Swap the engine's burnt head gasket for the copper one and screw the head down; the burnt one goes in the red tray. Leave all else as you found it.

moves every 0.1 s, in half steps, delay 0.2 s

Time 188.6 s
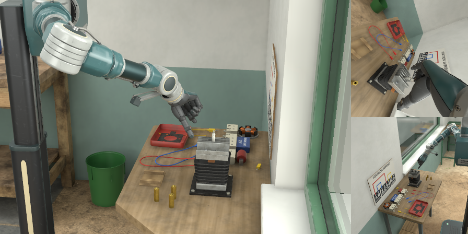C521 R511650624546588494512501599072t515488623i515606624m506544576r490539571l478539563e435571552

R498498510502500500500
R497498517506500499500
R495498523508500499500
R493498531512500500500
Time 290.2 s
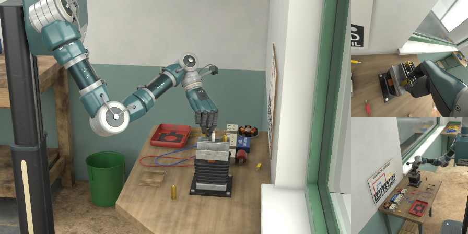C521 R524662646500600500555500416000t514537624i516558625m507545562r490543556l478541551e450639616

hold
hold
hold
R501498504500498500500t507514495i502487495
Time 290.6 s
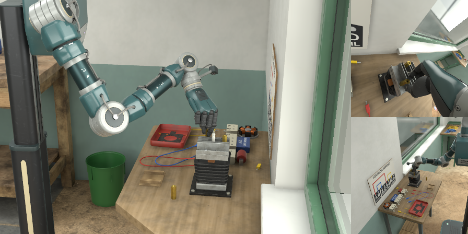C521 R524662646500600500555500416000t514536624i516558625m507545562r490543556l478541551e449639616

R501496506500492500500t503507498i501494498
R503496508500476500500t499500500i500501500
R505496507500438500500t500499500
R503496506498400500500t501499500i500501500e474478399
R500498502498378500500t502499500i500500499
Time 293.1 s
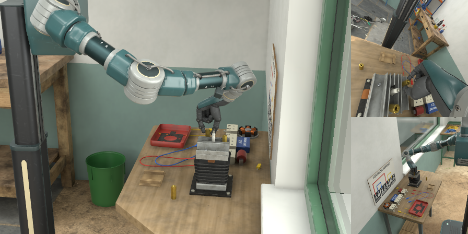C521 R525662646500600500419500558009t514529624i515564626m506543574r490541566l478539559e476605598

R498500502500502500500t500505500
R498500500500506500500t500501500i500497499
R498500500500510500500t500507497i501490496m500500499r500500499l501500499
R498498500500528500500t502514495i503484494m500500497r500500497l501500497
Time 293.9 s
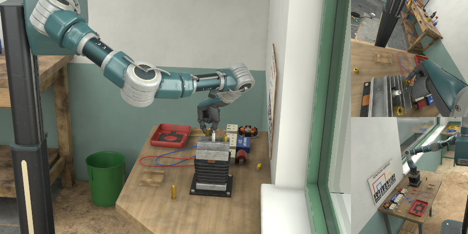C521 R525662647500600500443500582001t515535624i517558625m506544571r490541563l479539556e471606591

R498496500500608498500m500500497r500500497l500500498
R498498500500608498500m500500497l500500498
R498496500500608498500m500500497r499500497
R496496503502608500500e432540480
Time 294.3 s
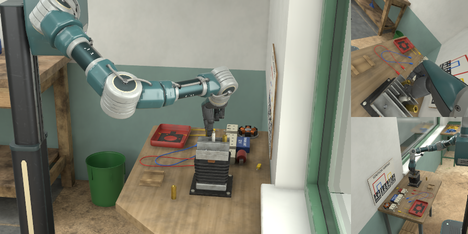C521 R525662646499600499505501600001t515535624i516559625m506544568r491540560l479539554e457610578

R498496502502608500500m500500497r500501498l500501499e431574513
R498496502500610498500
R498496502498608498500e464564540
R498496502500598498500t505520492m500501499r499501499l500501499
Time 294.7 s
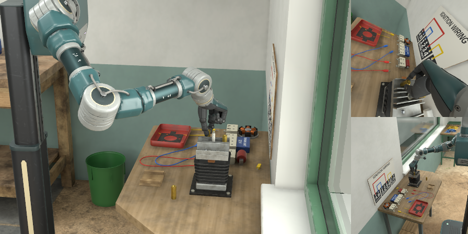C521 R525662646499600500572501569001t514535624i516559625m506544564r490541557l479540552e444621578

R498496502500586498500
R498496502500578498500
R496496503498576500500t506521492r500501499
R496496503498576500500
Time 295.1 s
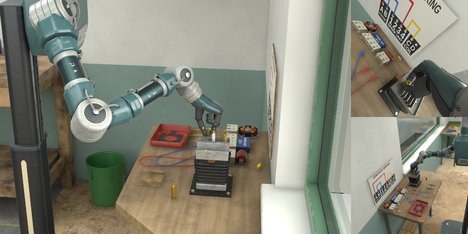C521 R525662647500600501600500505002t513535624i516558625m507545563r490542556l478541551e441631588

R496496503498572500500
R494496503500548500500
Rt508521492
hold
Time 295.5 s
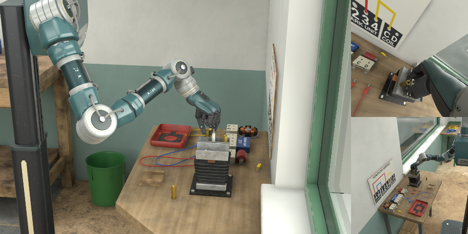C521 R525662646500600501592500461002t512535624i516558625m507545563r490543556l478541551e443637601

R499496508498500500500
hold
Rt507519493i504481492
R498498502500500500500
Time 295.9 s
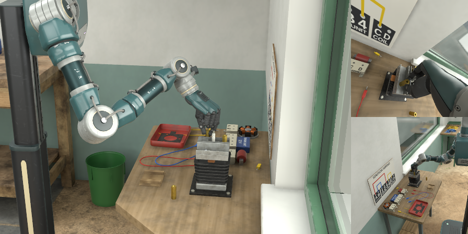C521 R524662646500600500590500457000t514536623i516557625m507545563r490543556l478541551e443638602

hold
Rt508517493i495479490
Rt504513494i491485492
R496498511i496483492
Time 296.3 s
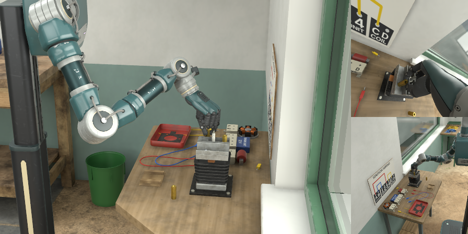C521 R524662644500600500590500456000t512541622i527554625m507545563r490543556l478541551e443637601

Rt506514495i503483493
Rt505510497
Rt503504499
Rt502499500i497486493
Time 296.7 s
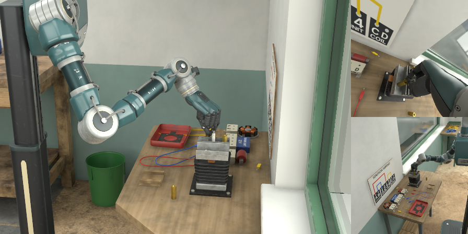C521 R525662644500600500590500456000t514554617i523551624m507545563r490543556l478541551e444637601

R491498520502494500500t501489503i496495497m500499503r500499502l500499501
R491498524502492502500t500472506i494512501m500498507r500499504l501499503
Rt500462507i492526502m500499507r500498508l501498507
R490498514t503458508i496526502m500500506
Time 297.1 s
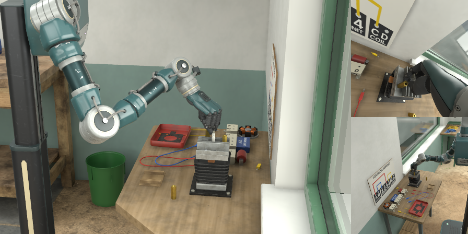C521 R526661645501600500590499457000t513554616i523552624m507544565r490542557l478541551e444637601

R488488516t506456507i497516501m500500505
R489472508499498496500t507473502i497505500r500500502l500500502
R476448477501500478500t501497500r500500502l500500502
R451446447502500461500t499508501i499499499
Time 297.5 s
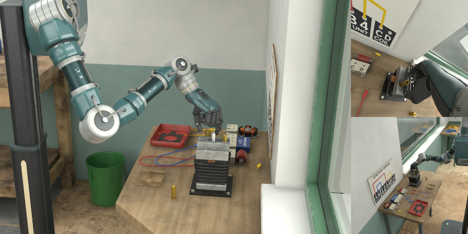C521 R524659647500600500591500459036t515510624i517578626m507543573r490540564l479539558e444637602

R424478423500502447500
R410520413496502444500e331468386
R413556418492500461500t500502500e345452402
R426578428492500485500e388448428
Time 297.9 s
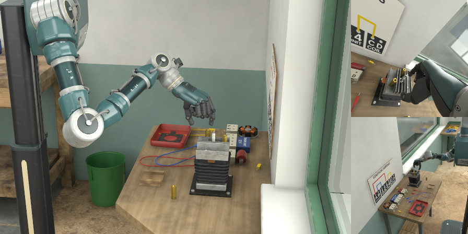C521 R515652635528596501587475458031t515514625i515577625m506543574r490540566l479539560e420635583

R446596440495502517500e442458454
R460606450498502541500e485468468
R476610461504502552500e516484483
R486604474506502552500e530498497
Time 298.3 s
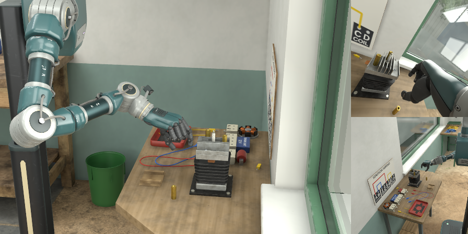C521 R499672619527596496587474458030t515516624i515577625m506543574r490540566l479539560e405626572

R492578487506502538500
R496550499503500520500
R496524503501500508500
hold
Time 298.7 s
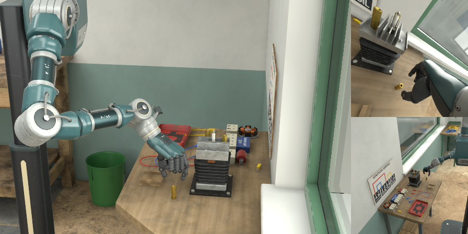C521 R497688615502600500590499457030t515516624i515577625m506543574r490540566l479539560e410627573

hold
hold
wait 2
R498498500
hold
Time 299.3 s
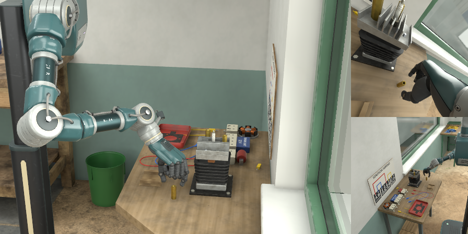C521 R496690615500600500590500457030t515516624i515577625m506543574r490540566l479539560e410627574

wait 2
R499512506500498500500t500503500i500497500
R499526508t500509500i500491500
R499530506500498498500t500512500i500488500
R498522502t500511500i500488500
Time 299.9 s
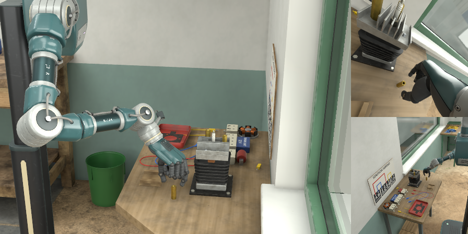C521 R496692616499600500591501458027t515517624i515575625m506543574r490540566l479539560e410628574

R498514502t500511500i501488500
Rt500509500i500495500
R498502502t500504500i500495500
Rt500500499i500498500
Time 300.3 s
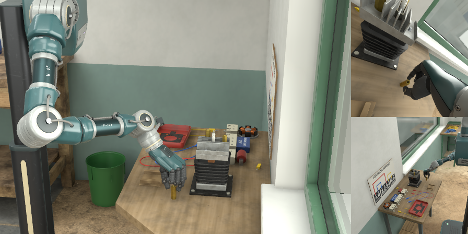C521 R497696616500600500591500458006t515531625i516560626m507543574r490540566l479539560e409629576

Rt500505498i501491497m500500499r500500499l500500499
Rt501513496i502486495m500500497r500500497l501500497
Rt502517494i503484493
R498496502500498500500t502517494i503485494m500500497r500500497l501501497
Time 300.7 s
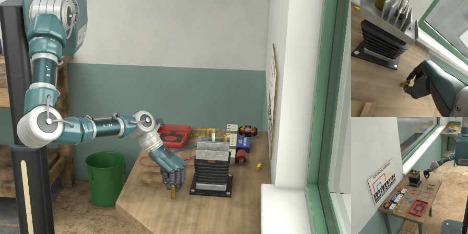C521 R497696616500600500591500458003t515533624i516558625m507543573r490540565l479539559e409629576

R498482502500494500500t502517494m500500497r500500497l501500497
R498462502500486500500m500500497l500500498
R503432504498456500500i502484494m500500497r500500497l500500498
R505412505498424500500e525394413
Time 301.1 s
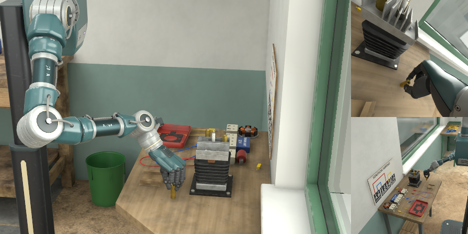C521 R497693616500600500593500462002t515534624i517558625m507543569r490540561l479539555e410627573

R507408507500404500500m500500497r500501497l500501498
R507418509500400502500
R510430511500408502500t502516495m500500497r500501498l500501498
R512442510502418500500
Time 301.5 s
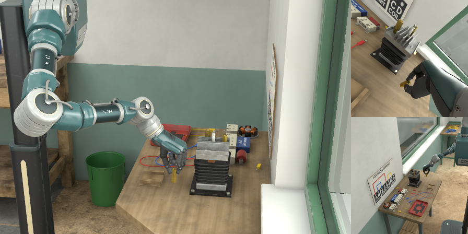C521 R498676617499600499598501522002t515534624i516558625m507544566r490541558l479540553e416605557

R514450510502426500500
R516452510502428500500m500501499r499501499l500501499
R518452511502426500500
R520454511500424500500
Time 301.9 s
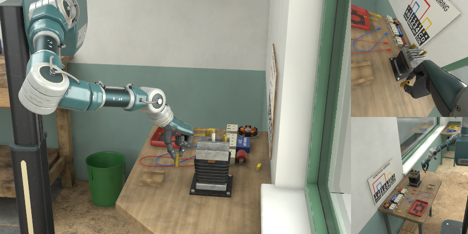C521 R501666618500600499577501564002t515534624i516558625m507544564r490541557l478541551e423593553

R527452518500414500500
R538446524502400500500
R554450532502390500500e621534562
R564460537500388500500e643524585
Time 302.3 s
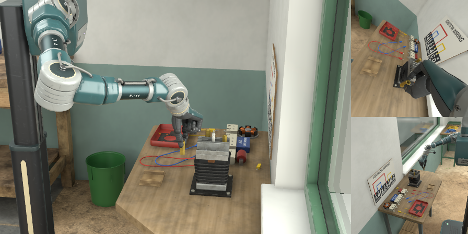C521 R506657620500600499530501596002t515534624i516558625m507545563r490542556l478542551e435597558

R565490539498398500500e638514596
R556520534498414502500e616506595
R534538521498442500500e576506571
R512534510500472500500
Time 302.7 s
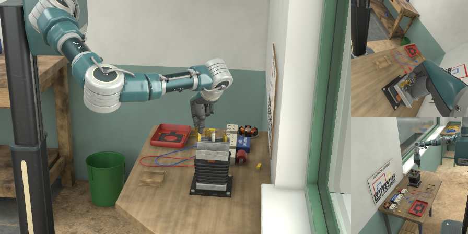C521 R519652627500600500457500590002t515534624i516558625m507545563r490542556l478542551e462600576

R498522502
R496508501500498498500
hold
hold
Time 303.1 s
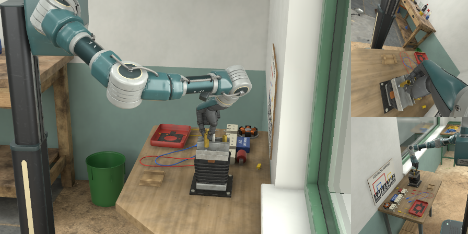C521 R522658628499600501441499580002t515534624i516558625m507545563r490542556l478542551e466602581

R498500502498500500500
hold
R496502503
R495504505
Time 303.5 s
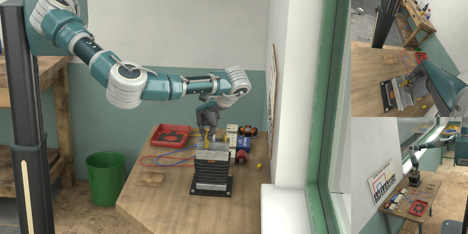C521 R523658628500600500440500580002t515534624i516558625m507545563r490542556l478542551e466602581

R495506505
R497506505
R498504502
R498504502
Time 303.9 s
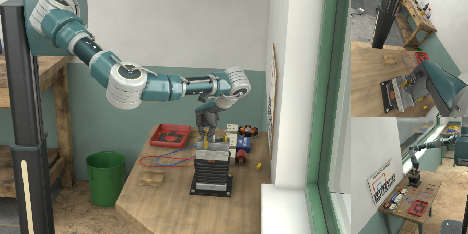C521 R522659629500600500440500580002t515534624i516558625m507545563r490542556l478542551e466602581

R498504502
R498504502t503516495r500501500
hold
hold
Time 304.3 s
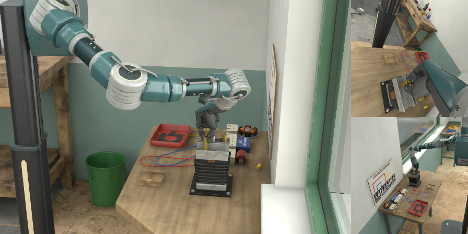C521 R522660629500600500440500580002t515534624i516558625m507545563r490542556l478542551e466603582

R500500500500524500500
R500500498500552500500
R500500498500584500500
R500500498500608500500e425500437
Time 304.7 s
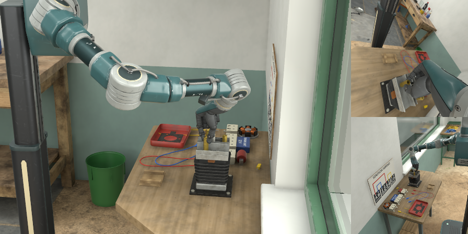C521 R523661629500600500449500586002t516534624i516558625m507545563r490543556l478542551e463603579

R500500500500616500500
R498500500500610498500
R498498502500602498500
R498498502500596500500e449498471
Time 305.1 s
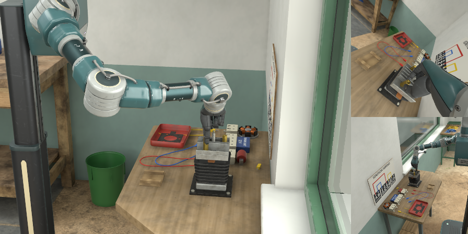C521 R523661628499600500519501598002t516535624i516558625m507545563r490543556l478542551e448603567

R497500505502592500500e452530493
R497498505500594498500e450570518
R497498505500600498500e451606550
R496498503500610500500e464612570
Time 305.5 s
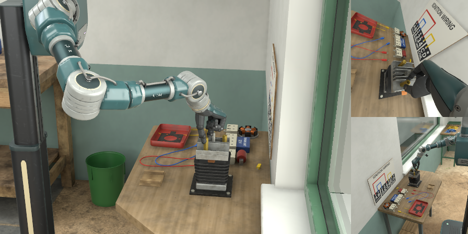C521 R523661628499600500576500565002t515534624i516558625m507545563r490543556l478542551e438608565

R496498503500620500500
R496498503500626500500
R497498505500626500500
R497498505498618500500
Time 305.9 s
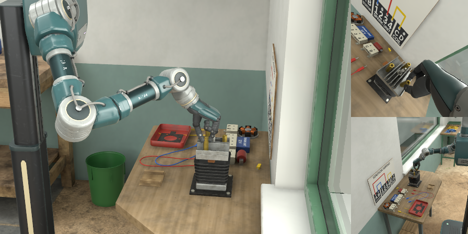C521 R522661629500600501600500492002t515534624i516558625m507545563r490543556l478542551e434629581

R497498505498598502500
R497498507498570502500
R497498505498534502500
R497498505
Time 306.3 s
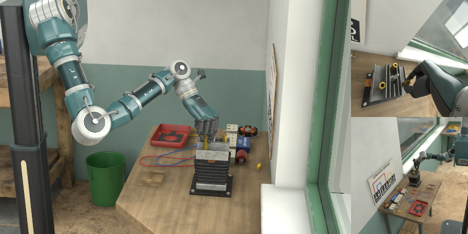C521 R522661629501600501567500426002t514534624i516558625m507545563r490543556l478542551e442638600

hold
R497498505500500500500
hold
hold
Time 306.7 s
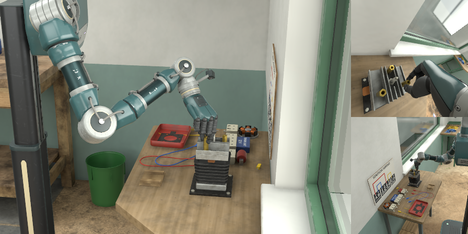C521 R522661629501600501560500420002t515534624i516558625m507545563r490543556l478542551e442638602

R497498505500492500500t502509497i501491497
R497496505500478500500t500501500i500499500
R499496504498440500500t500499500i500501500e478478439
R500498502498404500500t500498500i500501500
R498500500500384502500t500497500i500501499
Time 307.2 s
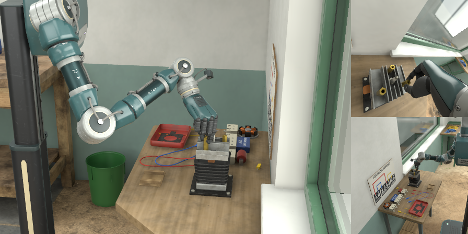C521 R522660629500600501568500427004t515534624i516560626m507545563r490543556l478542551e440637596

R498500500500382502500t500497500i500501500
R500498502500382500500t500497500i500502500
R501498504502384500500t500498500i500502500
R501498504502390500500m500499503r500498502l500499501e514416433
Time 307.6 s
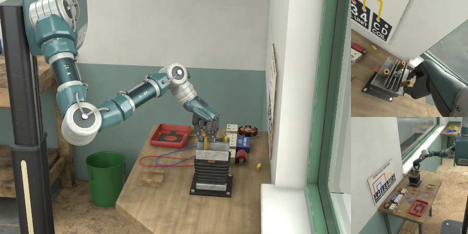C521 R522661629499600499600501497008t515530624i516562626m507545563r490543556l478542551e434625576

R501498504502396500500m500500504r500499504l501498505e534404442
R500498500502402500500i499501500m500500504l500499504e547410460
R500498498502406500500m499500507r500499506l501498504
R500498498502406500500l501498503
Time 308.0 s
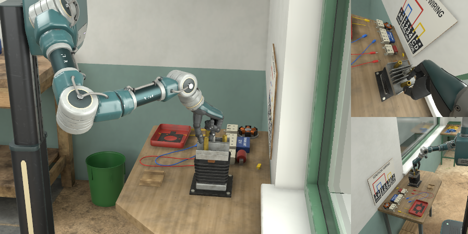C521 R522661629499600499568502573010t515529624i516564626m507544567r490541560l478540554e440607565

R498498502502398500500m500500505r500499505l501499503
R498498502502388500500r500500502
R499500504500382500500m500500502r500500502l500500501
R499500504500382500500l500500501
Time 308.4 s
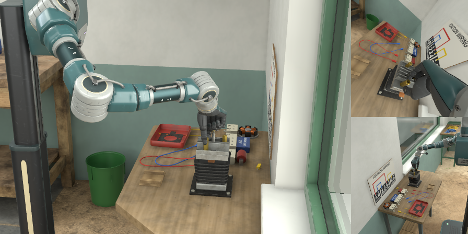C521 R522661628500600500503500600010t515529624i515565626m507544573r490540565l479539558e451606571

R497498505500400502500t500501500
R496496503498424500500l500501501
R496498501498458500500
R496500501498484500500
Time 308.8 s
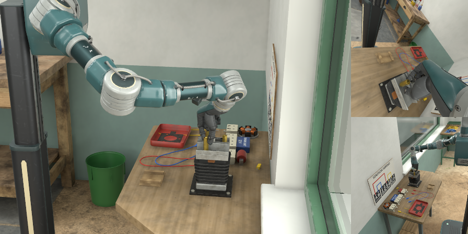C521 R523661629500600501442499582010t515529624i515565626m506544574r490540566l479539559e466605583

hold
hold
R500498502t500502500i500497500
R500498502500504500500t500505500i501494500
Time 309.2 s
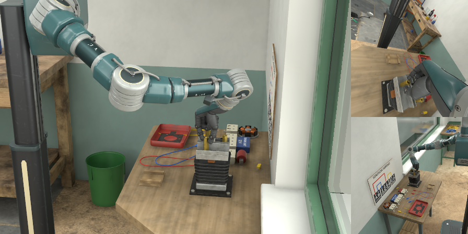C521 R522661629500600500432500574009t515530624i515565626m506544574r490540566l478539560e467605585

R498498502500506500500t500505500i501494500
R496500501500510500500t500501500i500498500e496496490
R498500500500530500500t501504498i501494497m500500499r500500499
R498498500500554500500t501511496i502488495m500500497r500500497l501500497
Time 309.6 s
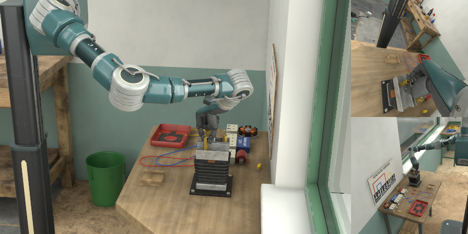C521 R523661629500600500435500576004t515533625i516560626m506544574r490540566l478539560e467605584

R498498500500586498500t502516494i503483493
R498498500498610498500m500500497r500500497
R498496500500620500500t502514495m500500497r500500497l501500498
R498496500502618500500m500500497l501500498e420490441
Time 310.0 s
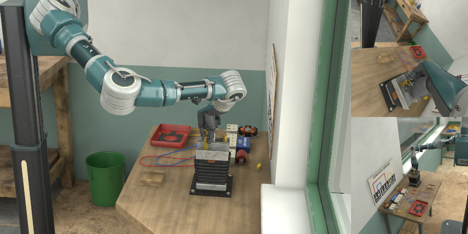C521 R523661629500600499474501597001t515535623i516559625m506544572r490540563l479539557e455606574

R498496502502610498500m500500497r500500497l500500498
R497496505500602498500m500500497l500500498e441506473
R497496505500600498500m500500497r500501497l500500498e444548503
R497496505502602498500e443588535
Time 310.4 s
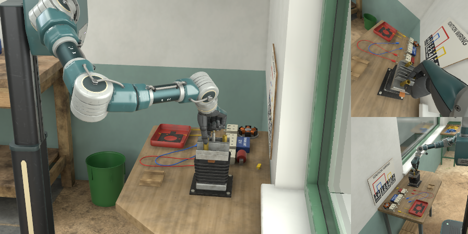C521 R523661628499600499559501581002t514535623i516559625m506544567r490540560l479539554e441606565

R496496503500608498500m500500497r500501498l500501498e456596553
R496496503500618500500
R498496502500624498500
R496496503500628498500t504515495i502485495m500501499r500501499l500501499
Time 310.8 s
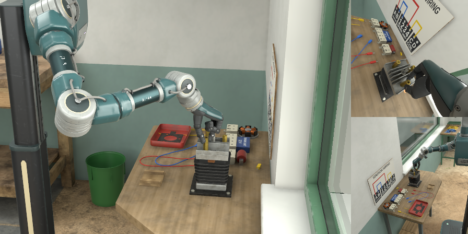C521 R522661628499600500596501530002t514535623i516559625m506544565r490541558l479540552e433623574

R497496505498628500500
R497496505498628500500
R497496505498622500500t504515495r499501499
R497496505498582500500
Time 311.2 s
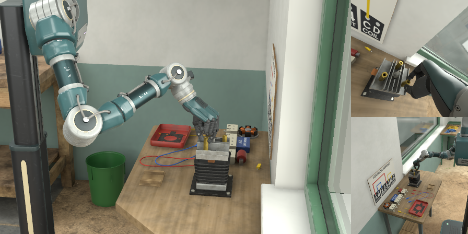C521 R522661629500600501577501436002t514535624i516558625m507545563r490542557l478541551e439637596

R497496505498536500500
hold
hold
hold
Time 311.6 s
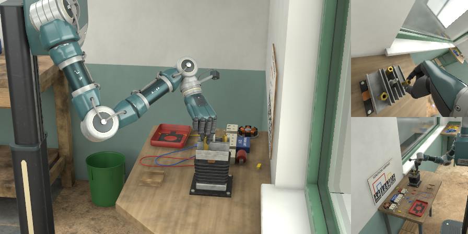C521 R522661629500600501548500413002t514535624i516559625m507545563r490542556l478541551e443640607

hold
R499496504
R499494504
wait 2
R499496506500492500500t502508498i501491497
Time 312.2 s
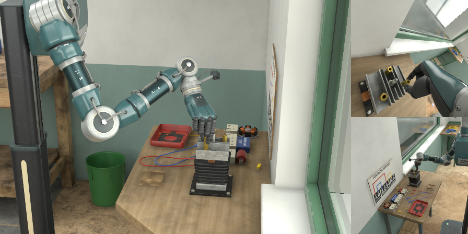C521 R522661629500600500548500413002t515535624i516559625m507545563r490542556l478541551e444640607

R499494506500478500500t500501500i500499500e496492474
R501494504500442500500t500499500i500501500
R500496502500404500500t500498500i500501500
R498500500500384500500t500497500i500501500e452456384
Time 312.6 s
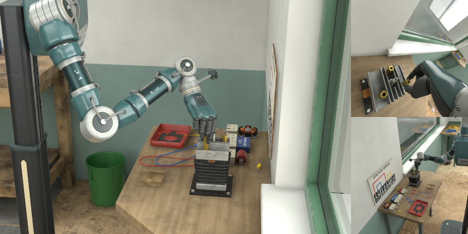C521 R522660629500600500564500423004t515534624i515561626m507545563r490542556l478541551e442638602

R498500500500380500500t500497500i500502500
R498500500500380500500i500501499
R498500502502380500500
R500500502502386500500i499501500m500500502r500498502l500499502
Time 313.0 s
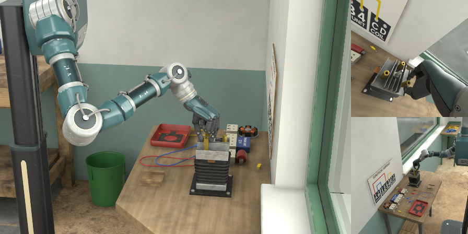C521 R522660629499600499600501495008t515531624i516563626m507545563r490542556l478541551e434628580

R500498502502392500500m500498506r500498506l501498505e519420440
R499498504502398500500t500499500i500501500m500499504l500499504e541410449
R500498500502402500500l500500503e550420468
R502498498502404500500m500500502r500500502l500500502
